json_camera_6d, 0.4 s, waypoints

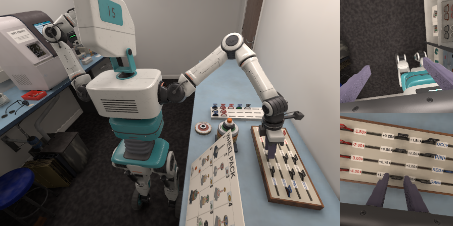R 449 175 701, 29 77 57, -21 63 -75, 36. L -318 -385 962, 11 77 62, 97 4 -22, 128. Base. Camera 700, -11 -77 -62
{"right": {"position": [0.449, 0.175, 0.701], "rotation": [0.933, -0.100, -0.347, -0.211, 0.629, -0.748], "gripper": 0.036}, "left": {"position": [-0.318, -0.385, 0.962], "rotation": [0.199, -0.631, 0.750, 0.974, 0.043, -0.222], "gripper": 0.128}, "base": [0.000, 0.000, 0.000]}

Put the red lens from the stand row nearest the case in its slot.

{"right": {"position": [0.437, 0.110, 0.705], "rotation": [0.979, -0.172, -0.110, 0.027, 0.641, -0.767], "gripper": 0.036}, "left": {"position": [-0.319, -0.385, 0.962], "rotation": [0.198, -0.630, 0.750, 0.974, 0.042, -0.222], "gripper": 0.128}, "base": [0.000, 0.000, 0.000]}
